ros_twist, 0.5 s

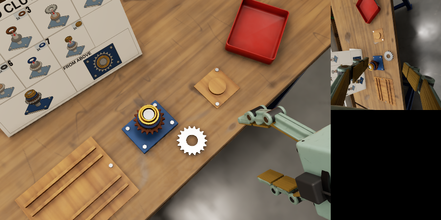R 753 -19 260, 51 -1 -86, -82 28 -50, 111. Camera 753 228 930, 25 -24 -94, -68 -74 1

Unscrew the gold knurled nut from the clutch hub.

twist: {linear: {x: 0.071, y: 0.022, z: -0.014}, angular: {x: 0.51, y: 0.06, z: -0.95}}
gripper: {position: 0.093}
